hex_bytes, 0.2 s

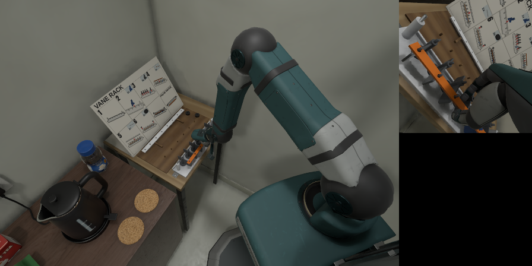R 16 815 580, 17 95 25, -85 1 53, 10, tips 15 29 124, 15 64 125, 7 44 68. Base. Camera 878, 0 79 62, 100 0 0

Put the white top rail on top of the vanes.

800800800800800800E338008008008008008008017F2832800800800
